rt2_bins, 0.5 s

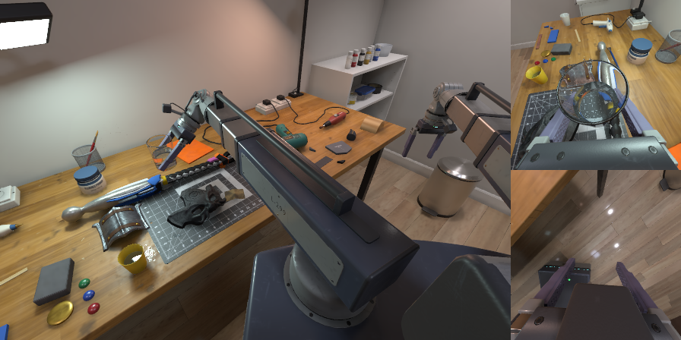R 649 -260 799, 0 0 -100, 0 -100 0, 80. L 405 647 883, -49 59 -64, 77 64 0, 70. Camera -158 262 1313, 78 11 -62, 12 -99 -2

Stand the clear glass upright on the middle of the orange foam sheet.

0 128 128 128 128 128 128 0 229 147 128 128 129 92 63
